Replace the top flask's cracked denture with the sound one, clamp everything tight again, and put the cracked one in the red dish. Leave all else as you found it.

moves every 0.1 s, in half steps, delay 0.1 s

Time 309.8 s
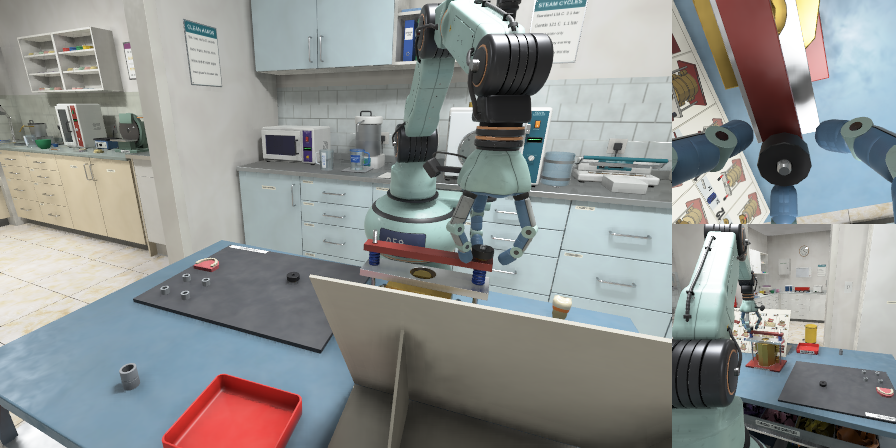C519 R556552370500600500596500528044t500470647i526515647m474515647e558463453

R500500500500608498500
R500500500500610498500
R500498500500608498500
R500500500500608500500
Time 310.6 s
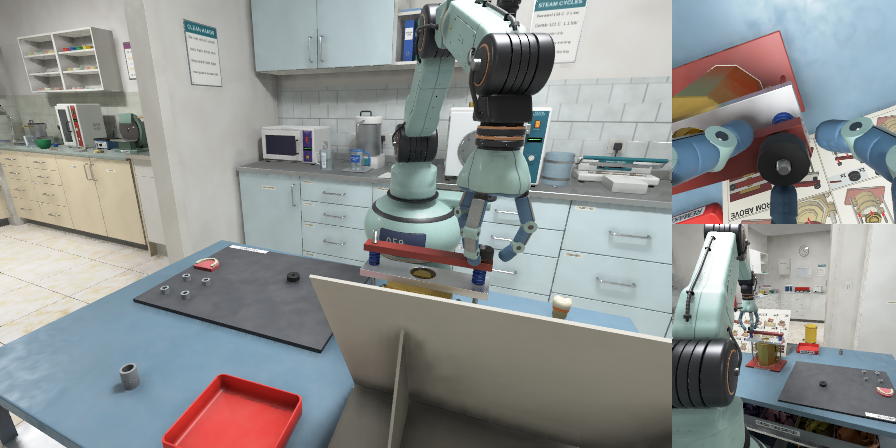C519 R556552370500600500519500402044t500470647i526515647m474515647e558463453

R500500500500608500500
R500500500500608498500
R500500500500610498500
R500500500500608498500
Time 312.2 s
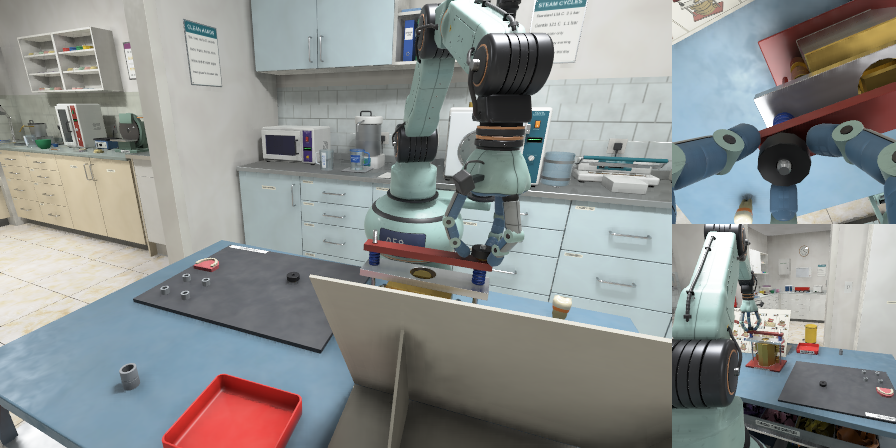C519 R556552370500600500478500597033t500476647i521512646m478512647e558463453

R500500500500484500500t500503499i497498499m503498499
R500500500500440500500t500509496i490494495m509495495
R500500500500406500500t500513494i485490492m515492492
R500498500500394500500t500511495i488491493m513494494
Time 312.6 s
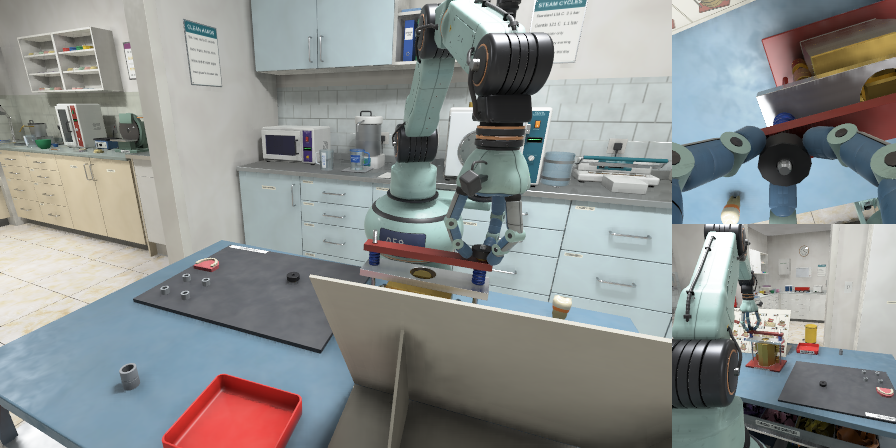C519 R556552369500600500459500591027t500479647i518511647m480510646e558463453

R500498500500390502500t500511495i486490492m514494493
R500498500500392502500t500513494i485489491m516493492
R498498500500390500500i484489491m517493492
R498498500500390500500
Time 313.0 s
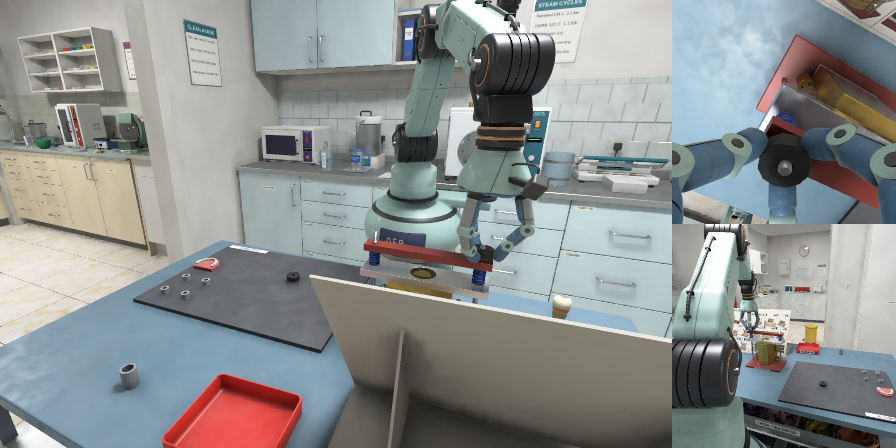C519 R556552369500600500406500533025t500480646i517511646m481510646e559464453

R498498500500394500500
R500498500500392500500
R500498500500392500500
R498498500500392500500
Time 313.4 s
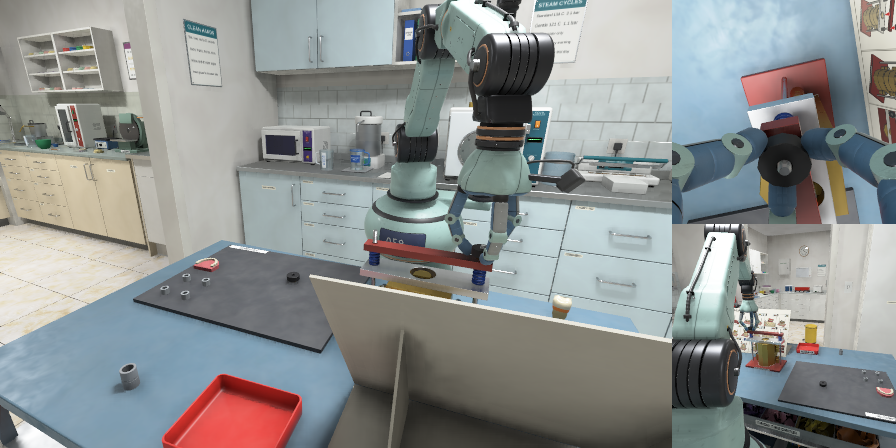C519 R556552370500600500412500452025t500480646i517511646m481510646e558464453

R498498498500392500500
R500498498498392502500
R500498500498390502500
R500498500500394500500
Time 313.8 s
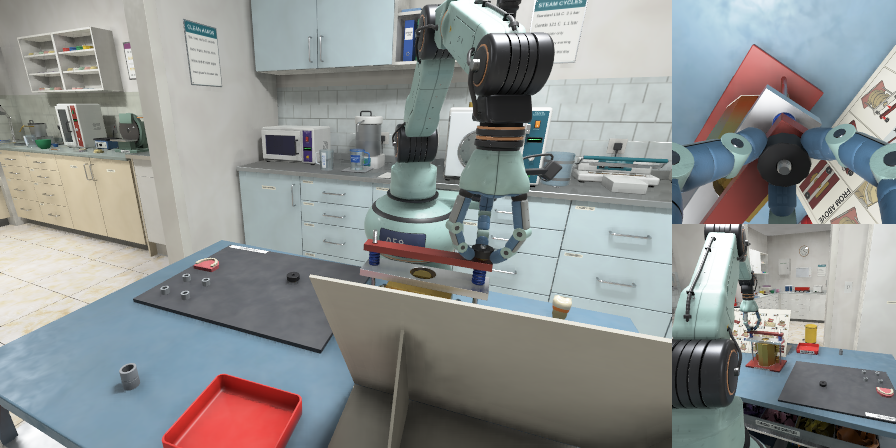C519 R556552370500600500476500403025t500480646i517510646m482509646e558464453

R500498498500392500500
R500498498500392502500i485488491m517494492
R500498500500390502500
R500498500500392500500
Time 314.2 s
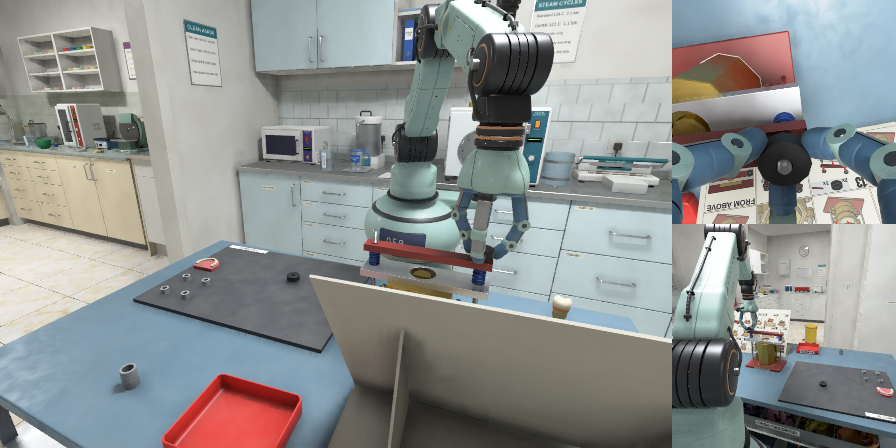C519 R556552370500600500563500422025t500480646i518510646m482510646e558464453

R500498500500390500500
R500498500500392500500
R500498500500392500500
R500498500498392500500
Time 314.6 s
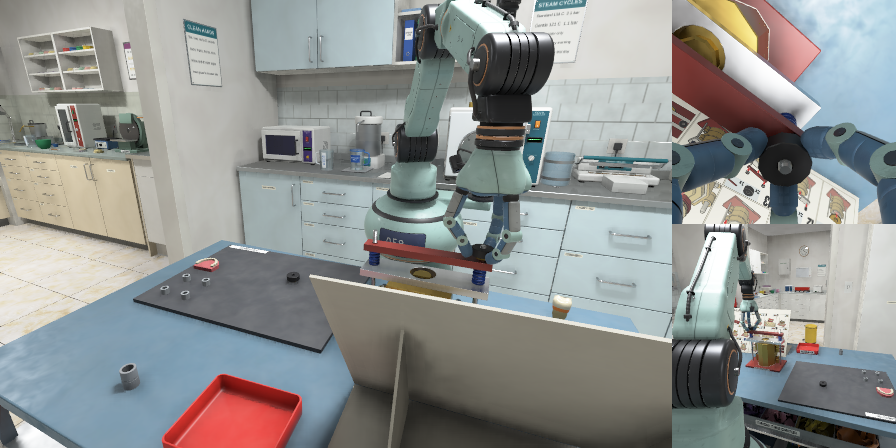C519 R556552369500600500599500484025t500480646i518510646m482510646e558464453

R500498500498392502500
R500498500500390502500
R500498500500392500500
R500498500500392500500
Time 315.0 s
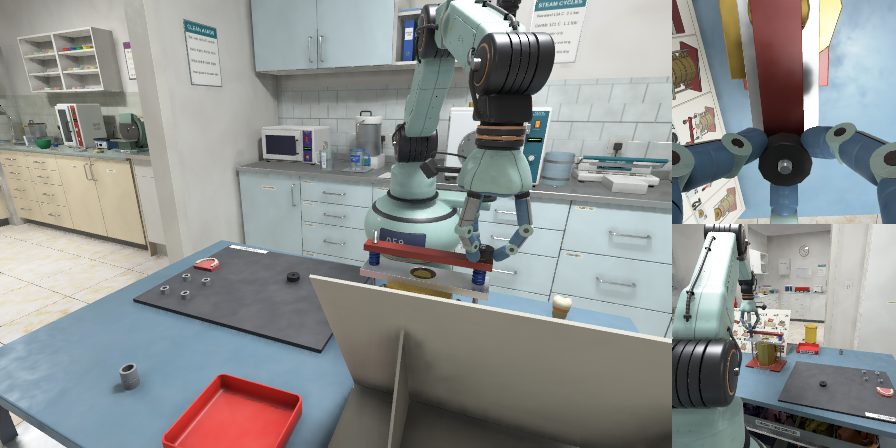C519 R556552369500600500578500562025t500480646i518510646m482510646e558464453

R500498502500408500500t500508497i490493495m510496496
R500498502500450500500t500501499i498499499m502499499
Rt500498500i501501500m499501500
Rt500496500i503502500m497502500
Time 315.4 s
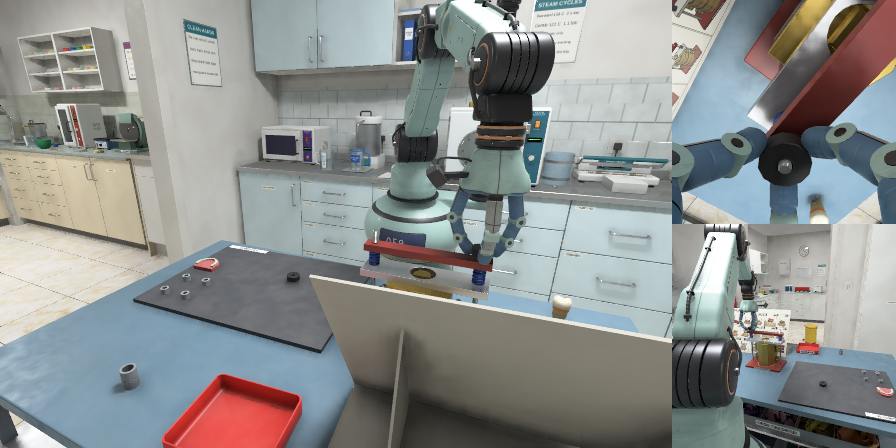C519 R556552369500600500527500596026t500479646i518510646m482510646e558464453

R500498500t500492500i507504500m494504500
Rt500492500i507504500m493505500
Rt500495500i505503500m495503500
hold
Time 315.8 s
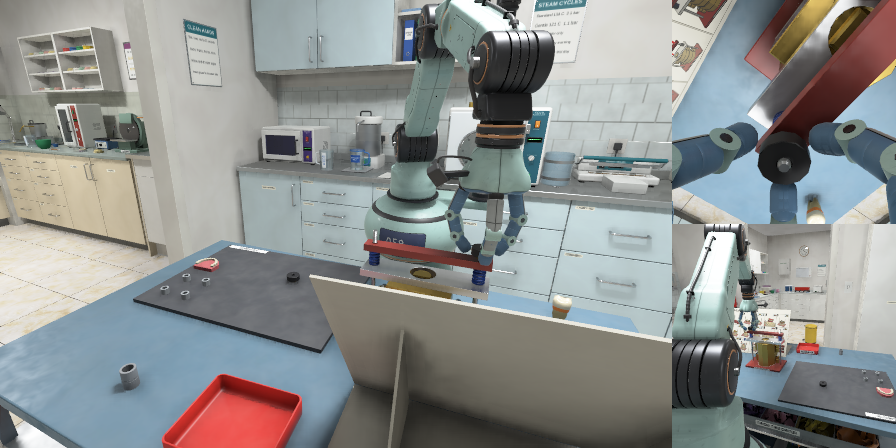C519 R556552370500600500527500596039t500472647i524514646m476514646e558463453

R500500500500528500500
R500500500500572500500
R500500500500600500500
R500500500500608500500
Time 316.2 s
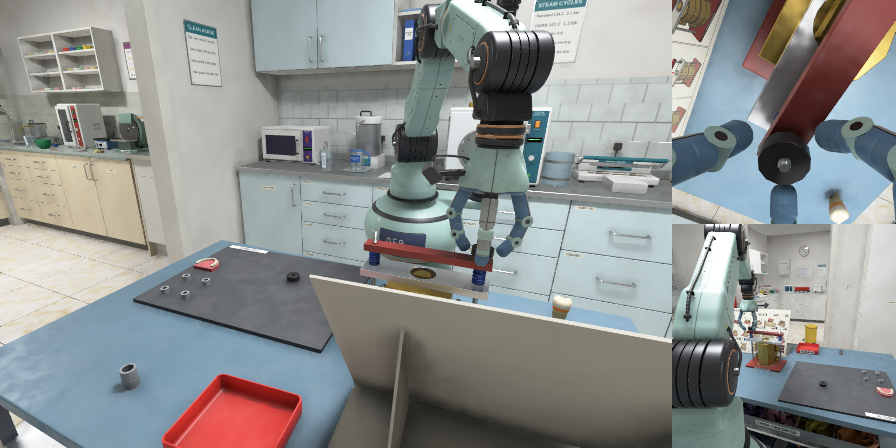C519 R556552369500600500551500586044t500470647i526515646m474515646e558463453

R500500500500606500500
R500500500500608500500
R500500500500610498500
R500500500500610498500
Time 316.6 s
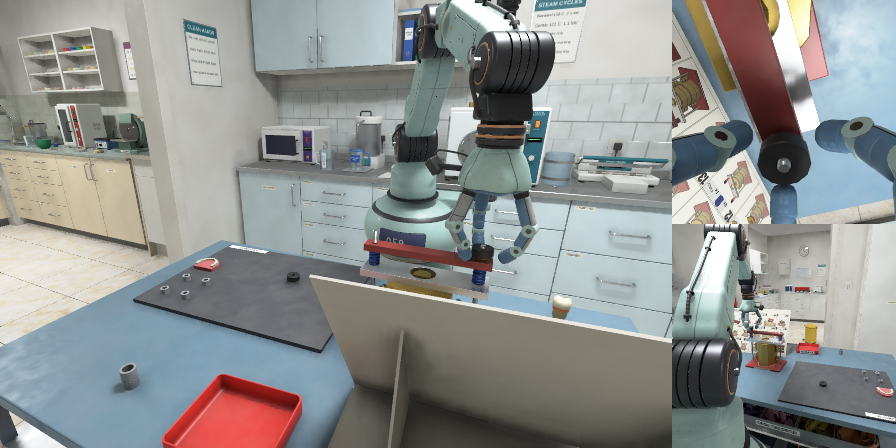C519 R556552370500600500598500522044t500470647i526515646m474515646e559463453

R500500500500608500500
R500500500500608500500
R500500500500606498500
R500500500500608498500
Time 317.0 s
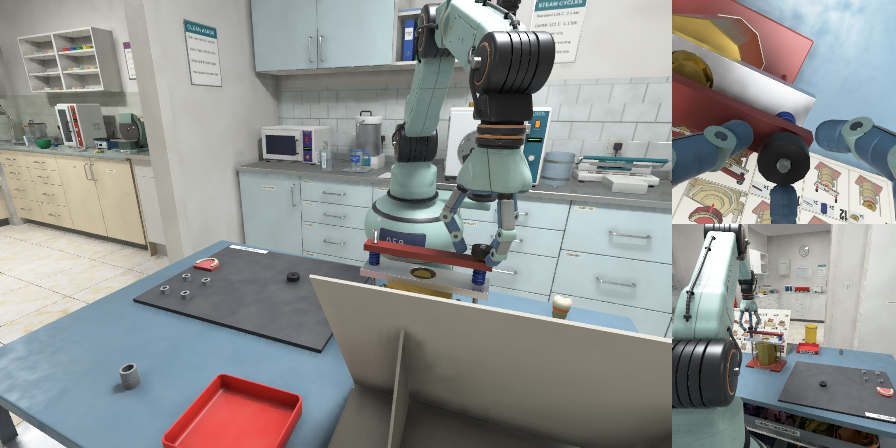C519 R556552370500600500582500443044t500470647i526515646m474515646e559463453

R500500500500608500500
R500500500500608500500
R500500500500608498500
R498500500500610498500
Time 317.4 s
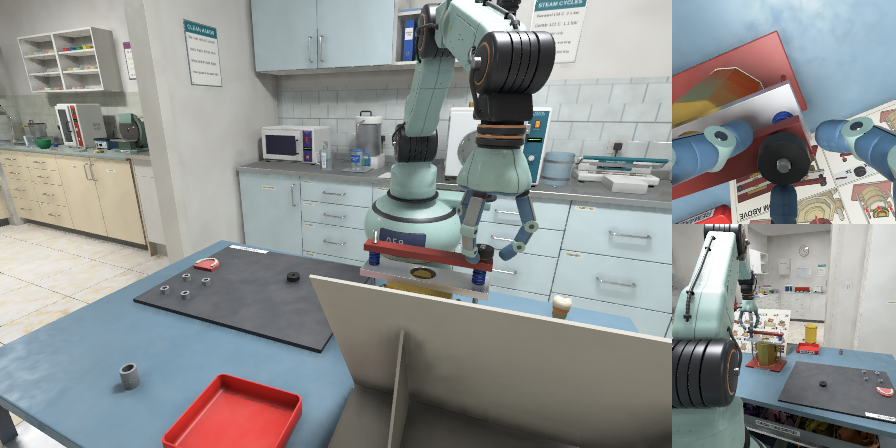C519 R556552370500600500514500401044t500470647i526515646m474515646e559463453

R498500500500606498500
R500500500500606500500
R500500500500608500500
R500500500500608498500
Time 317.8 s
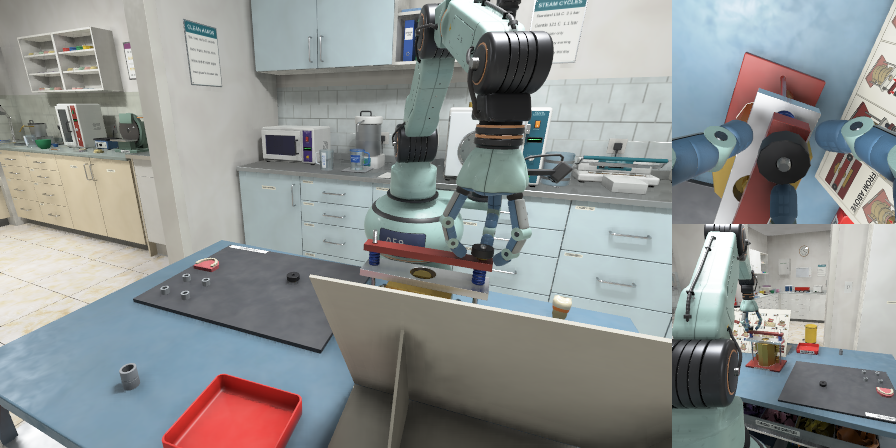C519 R556552370500600500436500424044t500470647i526515646m474515646e558463453

R500500500500610498500
R500500500500608500500
R500500500500608500500
R500500500500608500500
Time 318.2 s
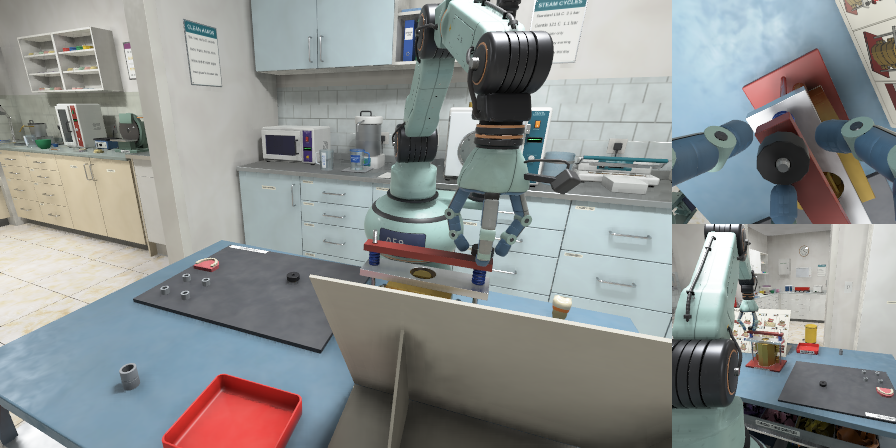C519 R556552370500600500400500496044t500470647i526515646m474515646e558463453

R500500500500608498500
R502500500500608498500t500501500
R500500500500608500500t500511500i490494500m509495500
R500500500500606500500
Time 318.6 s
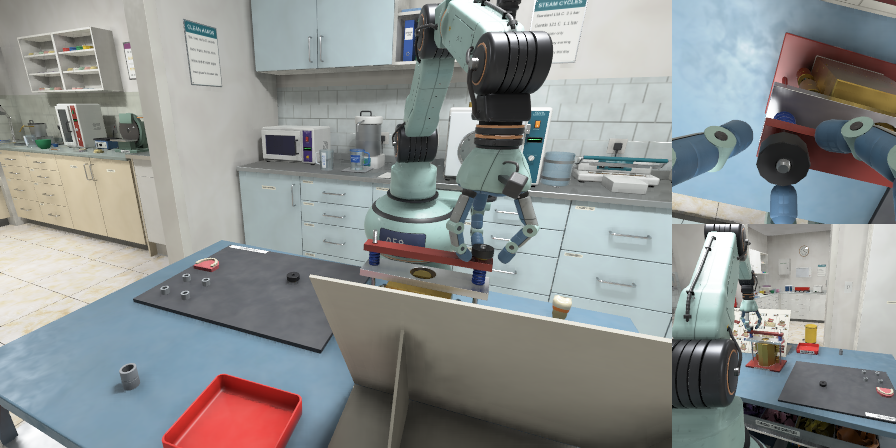C519 R556552370500600500437500577043t500471647i526515646m474515646e558463453

R500500500500580500500t500501500i499499500m502499500
R500500500500536500500t500504498i495497498m505497498
Rt500509496i489495494m510494495
Rt500516494i481490491m518490492
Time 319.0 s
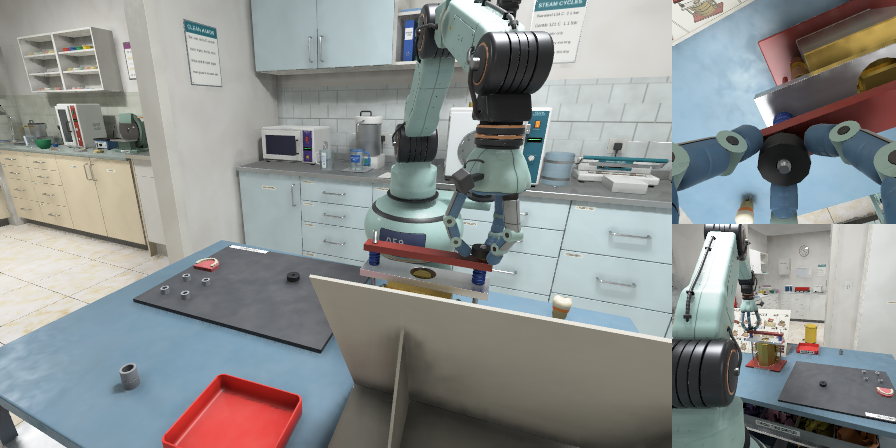C519 R556552369500600500478500598028t500478646i519511646m481511646e558463453

R500500500500472500500t500510497i488494495m511494496
R500500500500428500500m511494495
R500500500500400502500
R500500502500392502500t500510496i489493494m512493494
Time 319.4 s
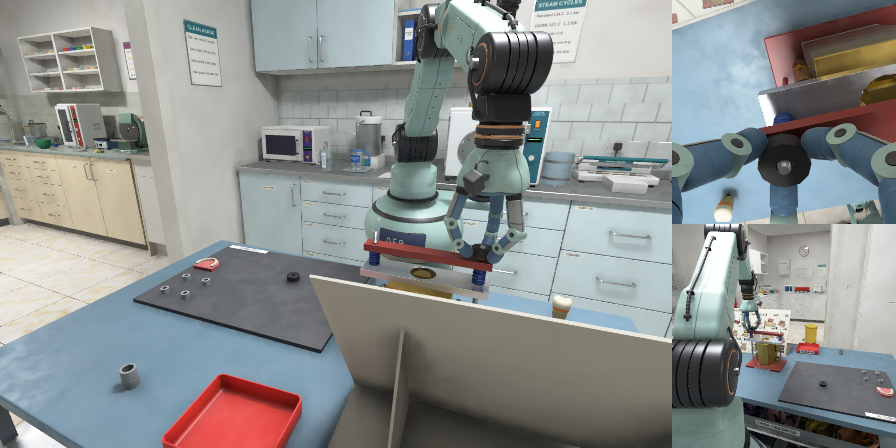C519 R556552369500600500454500589025t500480646i518510646m481510646e558463453

R500500502500392500500t500511495i487492493m514492493
R500500500500390500500t500513494i485491492m516492492
R500500500500392502500i484491492m516491492
R500500500500392502500
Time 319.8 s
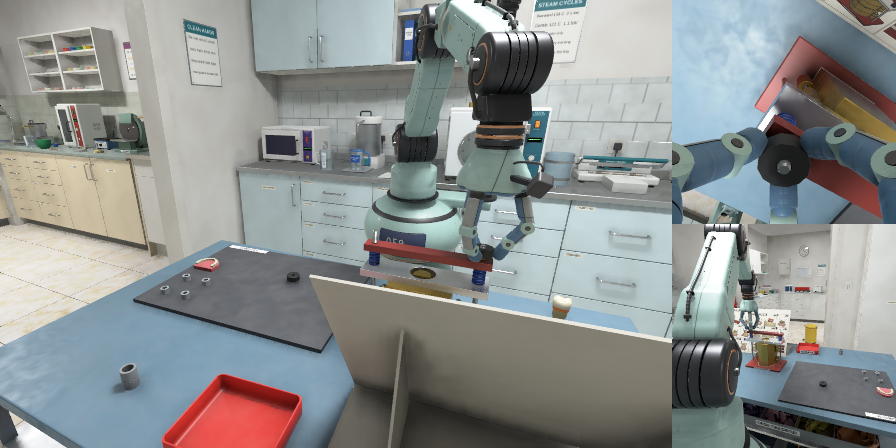C519 R556552369500600500401500516025t500480646i518510646m482510646e559463453

R498500500500392500500
R498500500500392500500
R498500500500392500500
R498500500500390502500
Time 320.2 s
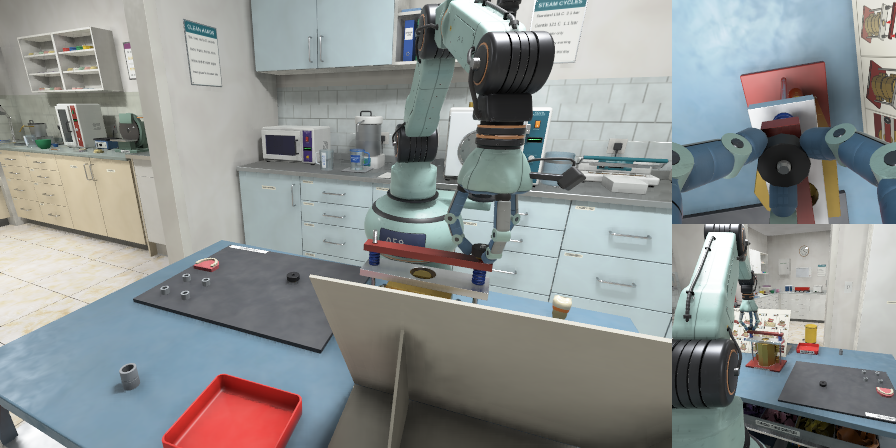C519 R556552369500600500415500447024t500480646i517510646m482510646e558464453

R498500500500390502500
R498500500500392500500
R498500500500394500500
R498500498500392500500
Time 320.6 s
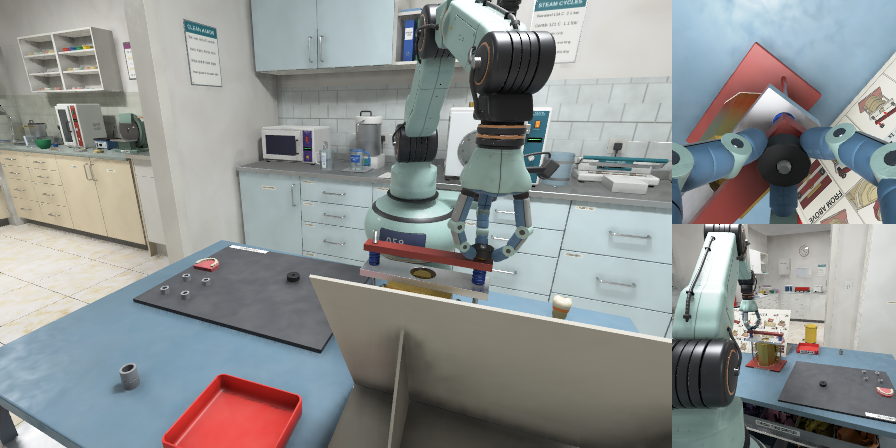C519 R556552370500600500483500402025t500480646i518510646m482510646e558464453

R498500498500390502500
R498500498498392502500
R500500498498392500500
R500500498500390500500
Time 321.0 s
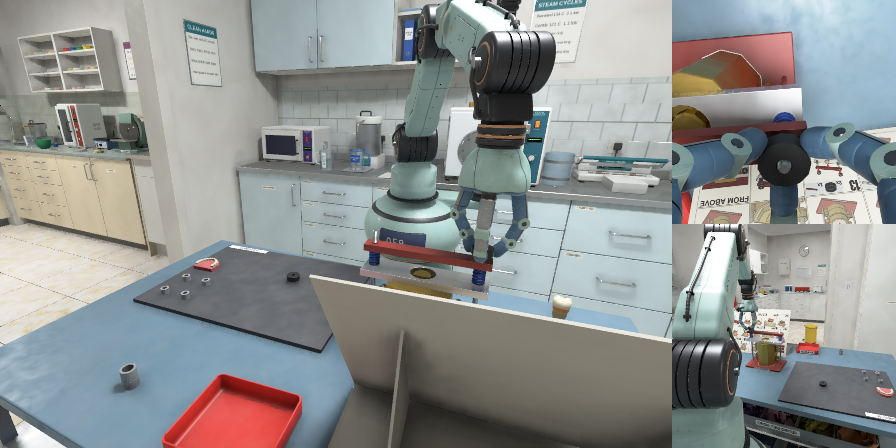C519 R556552370500600500560500420024t500480646i518510646m482510645e559463453

R500500498500392500500
R500500498500390502500
R500500498500392502500
R500500498500392500500
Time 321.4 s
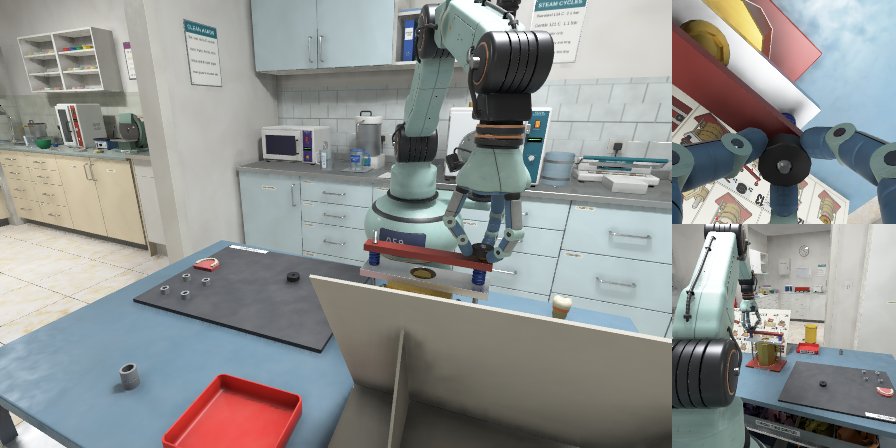C519 R556552370500600500600500491025t500480646i518510646m482510646e558463453

R500500498500390500500
R500500500498394500500
R502500500498394500500
R502500500500392500500i485492492m516492492
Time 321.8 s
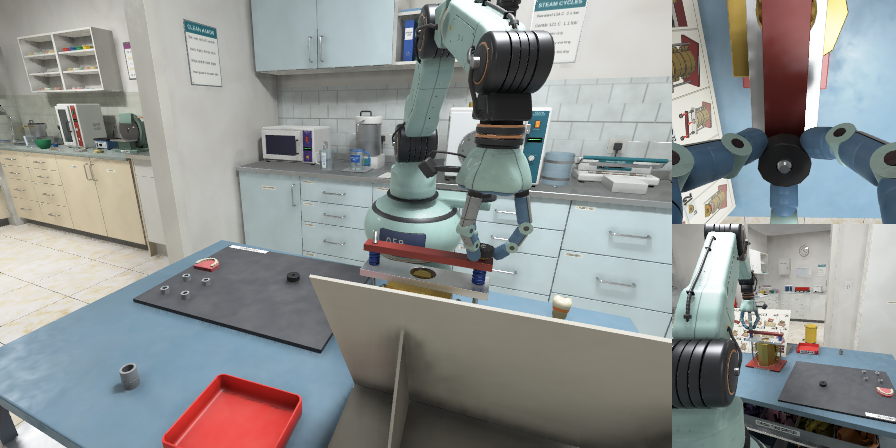C519 R555552370500600500574500567024t500480646i518510646m482510646e558463453

R502500500500420500500t500506498i493496497m508496497
R502500500500464500500t500499500i500501500m500501500
Rt500498500i502501500m498501500
R500500500t500496500i503502500m496502500
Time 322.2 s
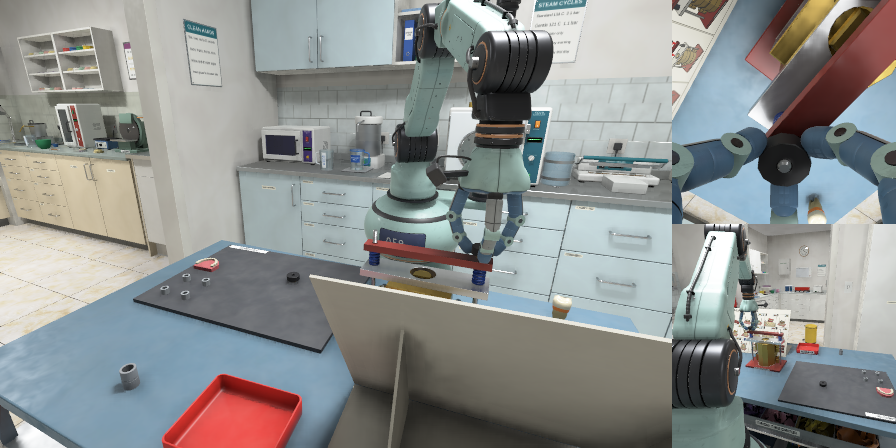C519 R556552369500600500526500596026t500479646i519510646m482511646e558463453

Rt500492500i506504500m493504500
Rt500492500i507504500
Rt500495500i505503500
R500500500500504500500
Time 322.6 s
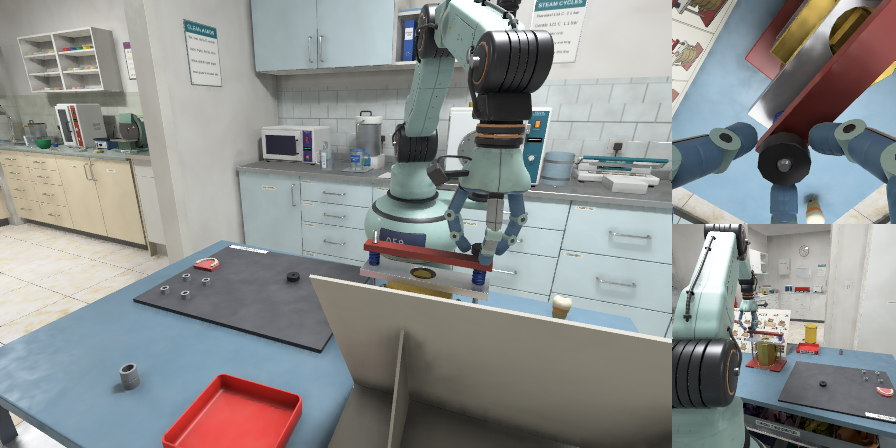C519 R556552370500600500526500596042t500470646i525514646m475514646e558463453

R500500500500540500500
R500500500500582500500
R500500500500602500500
R500500500500604500500
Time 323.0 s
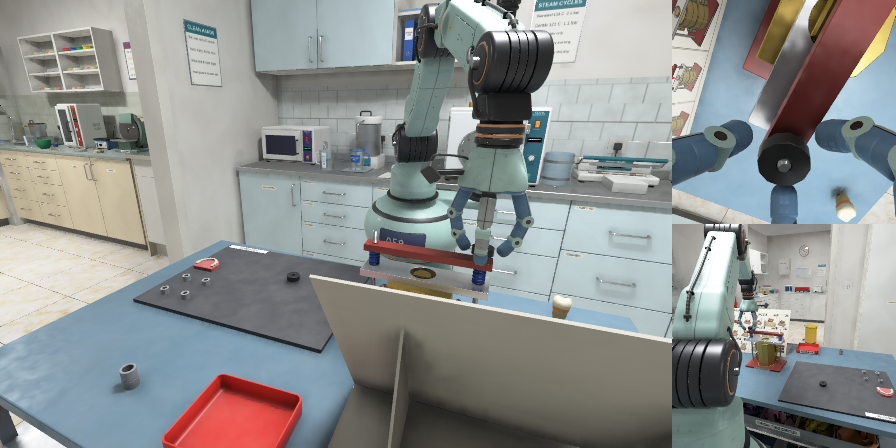C519 R556552370500600500555500583044t500470646i526515646m474515646e558463453

R500500500500604500500
R500500500500604498500
R500500500500604498500
R500500500502606500500
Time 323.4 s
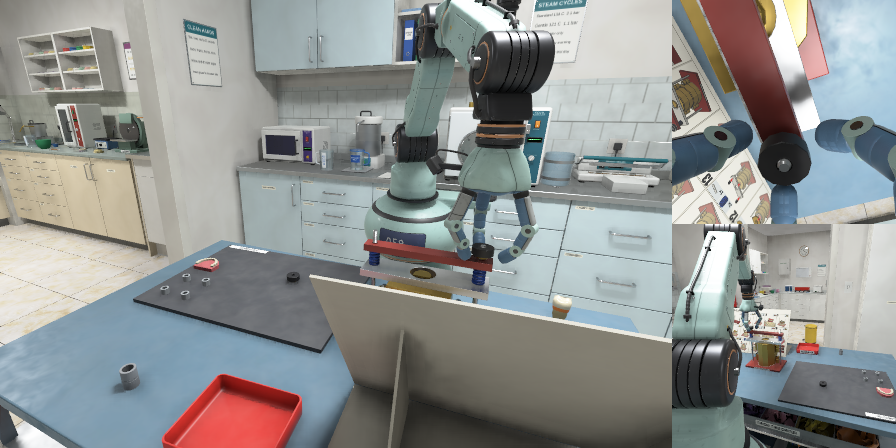C519 R556552369500600500598500519044t500470646i526515646m474515646e558463454

R500500500502606500500
R500500500500606500500
R500500500500604498500
R500500500500604498500
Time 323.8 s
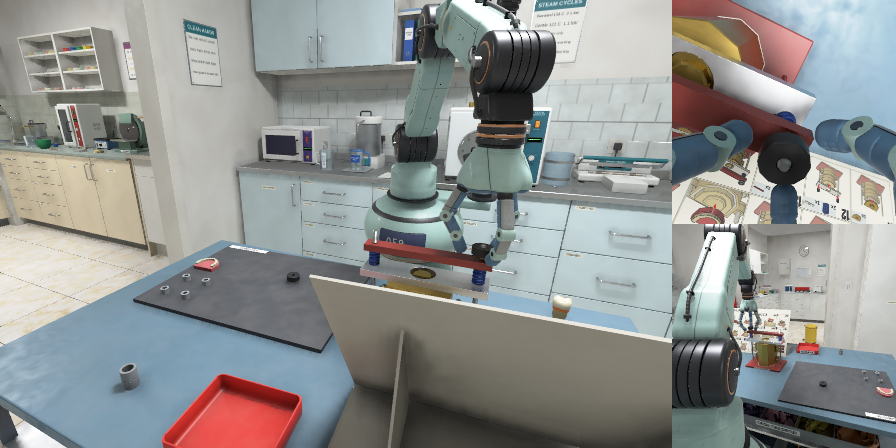C519 R556552370500600500575500434044t500470646i526515646m474515646e558463453

R500500500500606500500
R500500500500604500500
R500500500500604500500
R500500500500604500500
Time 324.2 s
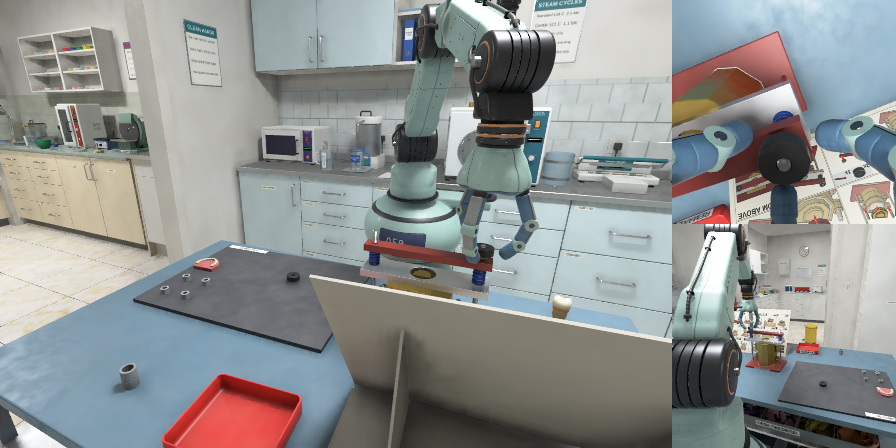C519 R556552370500600500504500400044t500470646i526515646m474515646e559463453

R500500500500604498500
R500500500500604498500
R500500500500604500500
R500500500500604500500
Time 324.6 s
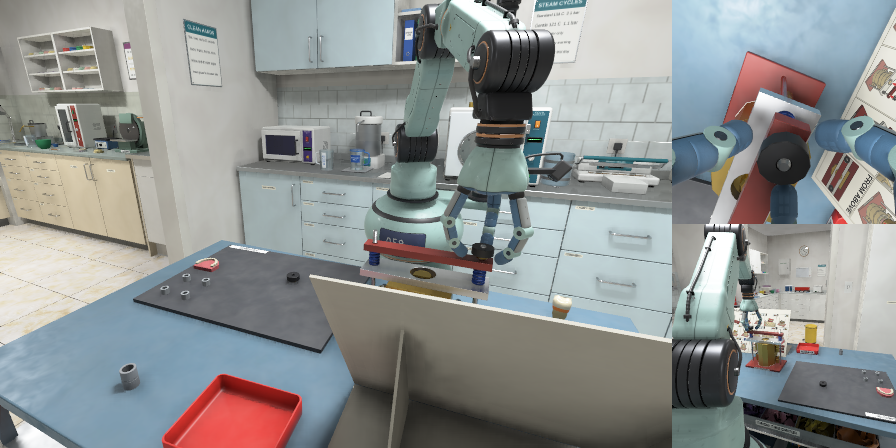C519 R556551370500600500439501421044t500470646i526515646m474515646e558464453

R500500500500606500500
R500500500500604500500
R500500500500604500500
R500500500500606500500t500504500i497498500m503498500
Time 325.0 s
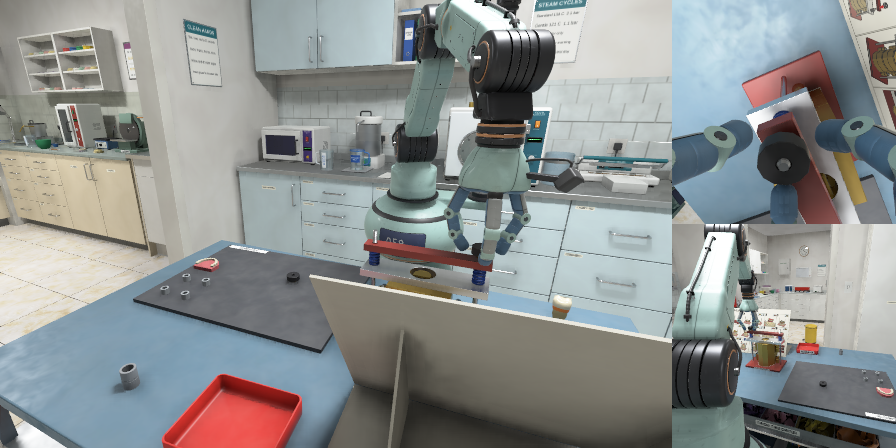C519 R556551369500600500401500488044t500470646i526515646m474515646e558464453

R500500500500606500500t500511500i490495500m509495500
R500500500498602500500
R500500500498566500500t500503499i496498499m504498499
R500500500t500508497i490494496m510494496
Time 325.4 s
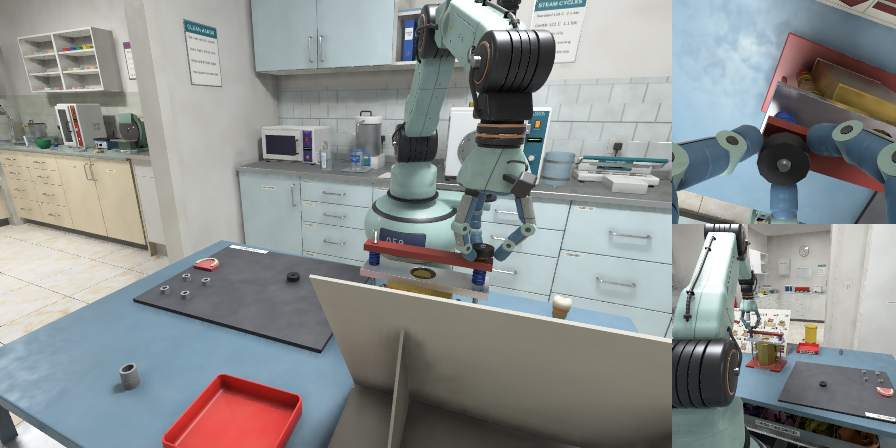C519 R556552369500600500423500563029t500478647i520511646m480512646e558463453

Rt500510495i489494494m511492494
R500500500500496500500
R500500500500460500500
R500498500500418500500t500508497
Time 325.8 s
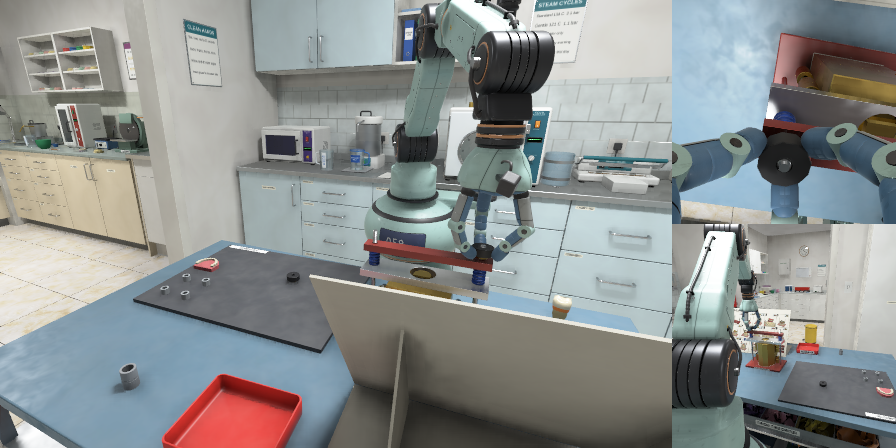C519 R556552370500600500428500570026t500479646i518510645m482511646e558463453

R500498500500400500500t500509497i490493495m512493495
R500498500500396500500t500510496i489492494m513493494
R500498500500394500500t500512495i487491493m515492493
R500498500500394502500i486490493m516491492
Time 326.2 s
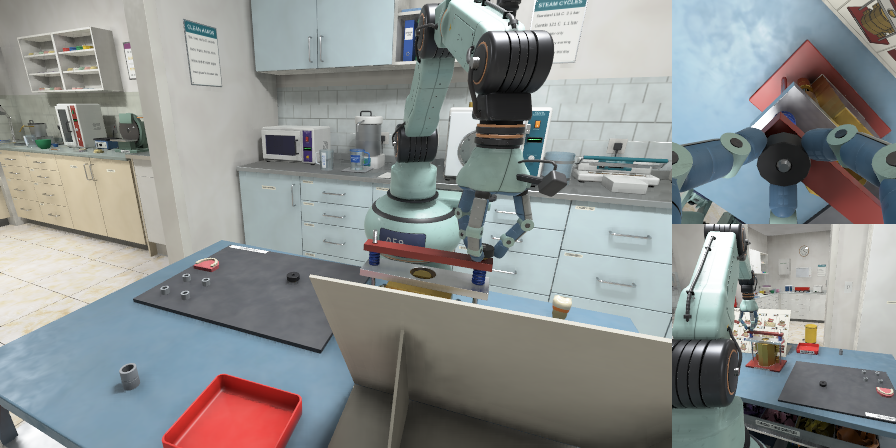C519 R556552370500600500400500507025t500480646i517511645m481510646e558463453

R500498500500394502500
R500498500500396500500t500512494
R500500500500394500500
R500500500500396500500
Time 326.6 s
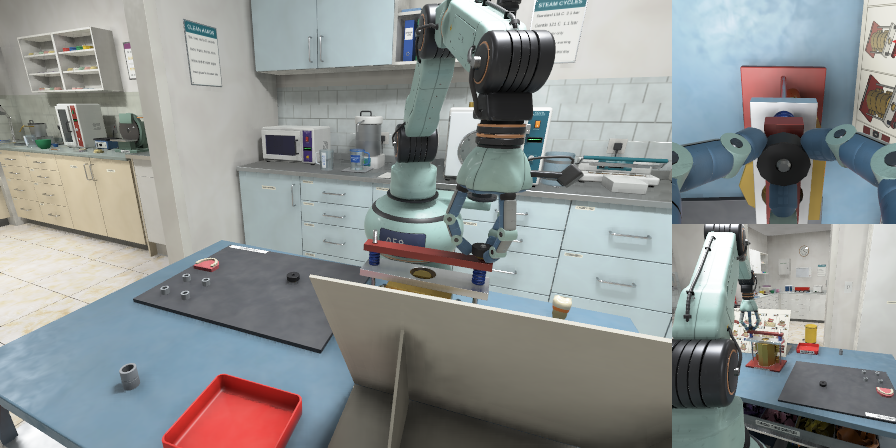C519 R556552369500600500426500433025t500480646i517510646m481510646e558463453

R500498500500394500500
R500498500500394500500
R500498500500394502500
R500498500500394502500
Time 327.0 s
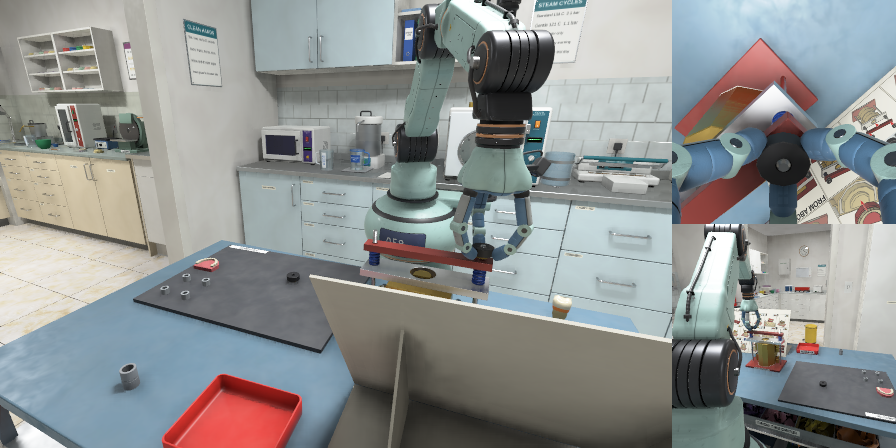C519 R556552369500600500496500400025t500480646i517510646m481510646e558463453

R500498500500396500500
R500498500500396500500
R500498500500394500500
R500498500500396502500
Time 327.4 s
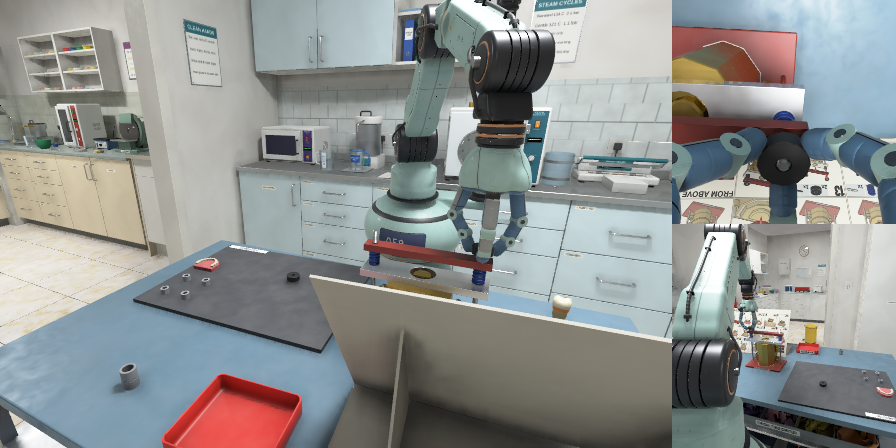C519 R556551370500600500577500436025t500479646i517510646m481510646e558464453

R500498500498396502500
R500498500500396500500
R500498500500396500500
R500498500500394500500i487490492
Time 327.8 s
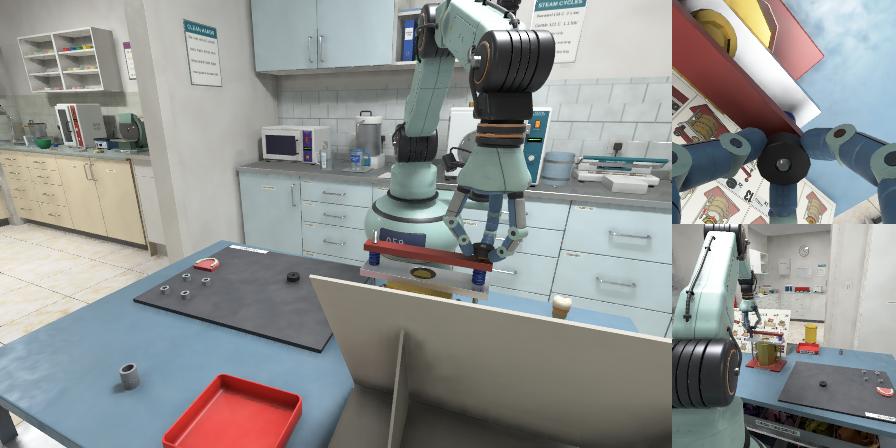C519 R556551370500600500600500500025t500480646i517510646m481510646e558463453

R500498500500394500500
R500498500498394502500
R500498500498396502500
R500500500500402500500
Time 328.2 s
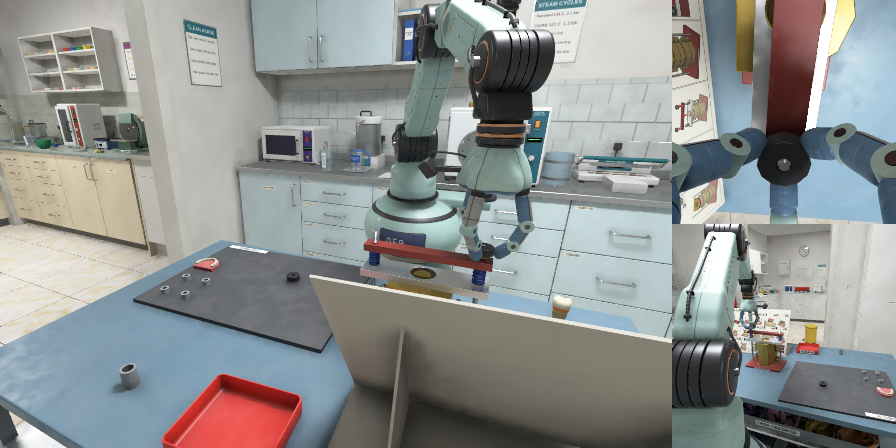C519 R556551369500600500569500573025t500480646i518510646m482510646e558463453

R500500500500436500500
hold
R500500500500496500500t500510496i488492494m512492494
Rt500508497i491494496m509494496
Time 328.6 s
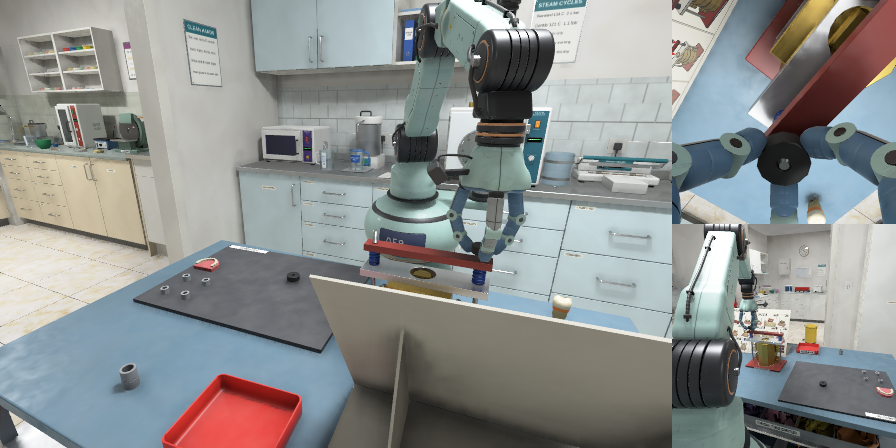C519 R556551370500600500527500596025t500479646i518510646m482510646e558463454

hold
R500498500m510494495
R500484500
R498466500
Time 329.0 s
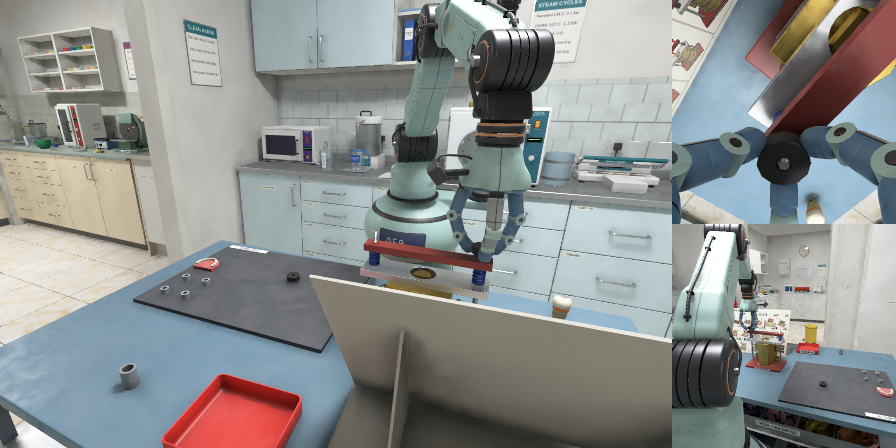C519 R556551370500600500527500596026t500479646i518510646m482510646e558463453

R494458508500506500500
R485462517500512500500
R466476541500520500500
R447492562500530500500
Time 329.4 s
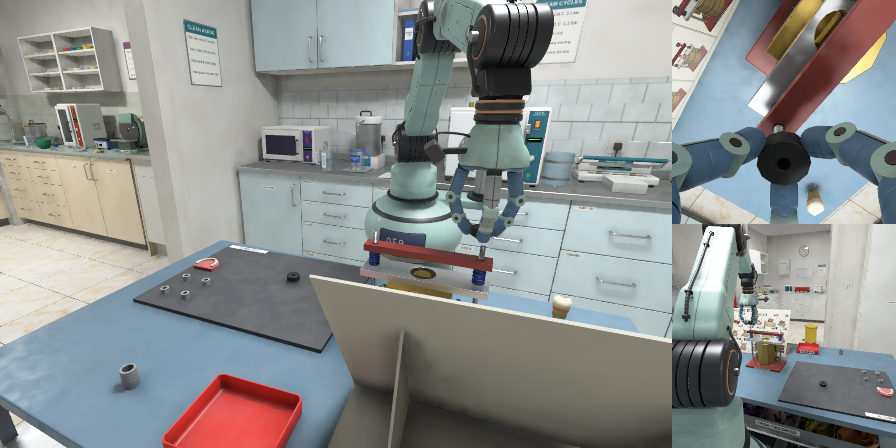C519 R554543371500600500531500595026t500479646i518510646m482510646e558460457

R437508571500536500500t500509496i490493495m510493495
R435518573502538500500
R437528571502538500500t500511496i488492494m512492494
R437536571502538500500t500512495i486491493m513491493
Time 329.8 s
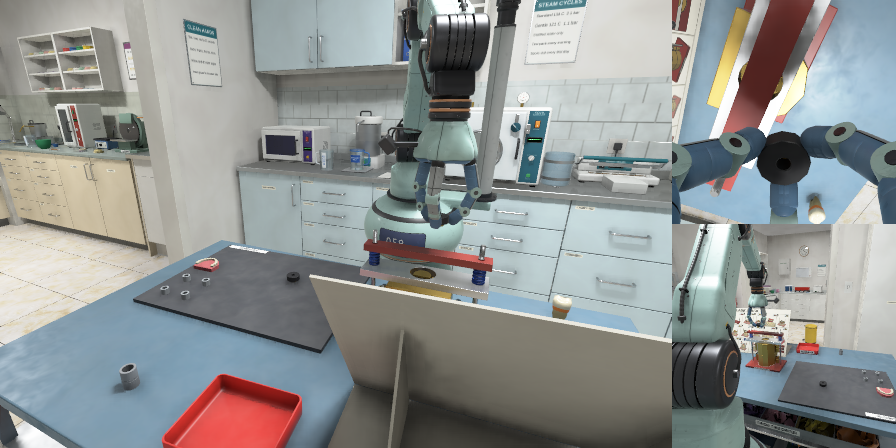C519 R539545388500600500557500582025t500479646i518509646m482510646e552450470

R439540570500538500500t500513494i485491492m514490492
R439544570500538500500
R443548566502536502500
R445552562502536502500
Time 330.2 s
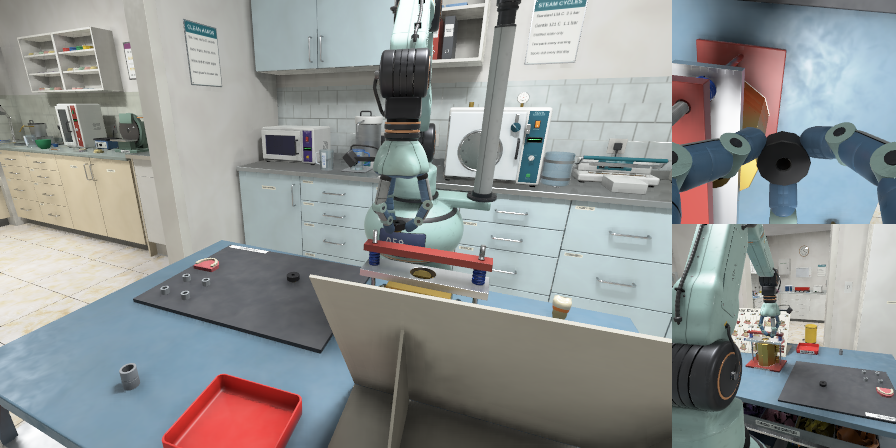C519 R527553401501600499576500565025t500479646i518510646m482510645e548447475

R445558562502538500500
R445560562500538500500
R450564558500538502500
R452570556500538502500
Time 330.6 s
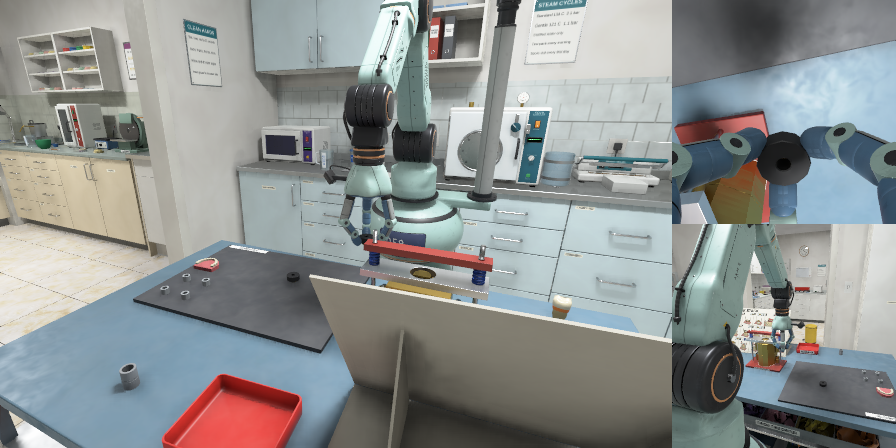C519 R515566415501600500591500541025t500479646i518510646m482510645e543447477

R454572550500536500500
R458574546502536500500
R468574537502534502500
R479568525500528502500
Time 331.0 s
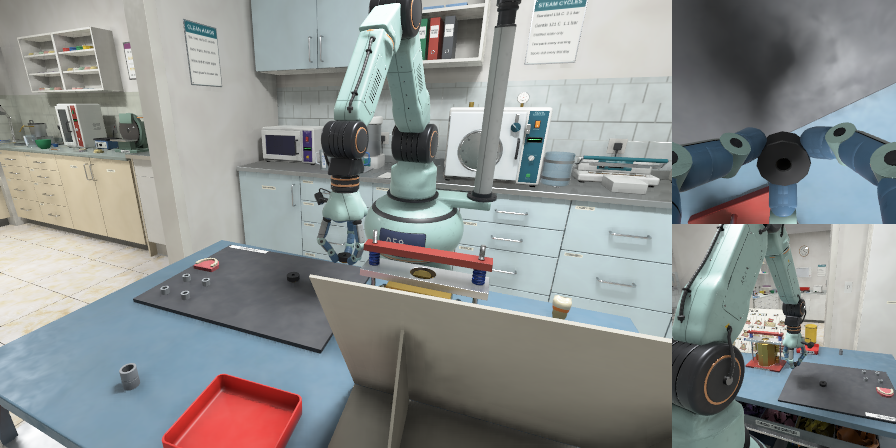C519 R505582427501600500599499513025t500479646i518510646m482510645e535452474

R490540512500516502500
R496512504500506500500
Rt500511495i488492493m512492494
Rt500508496i491494495m509494495
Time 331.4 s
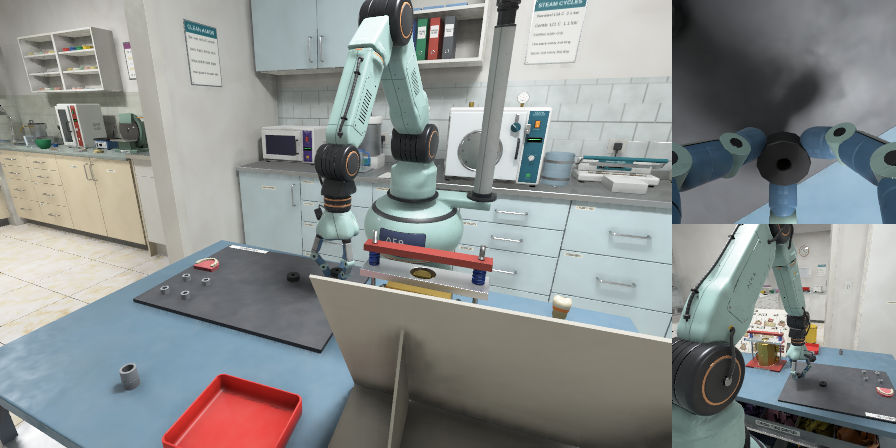C519 R502591430500600500600500499025t500479646i518510646m482510645e530456470

R502502500
R502518500m509494496
R502534500500498502500t500509497
R502536500
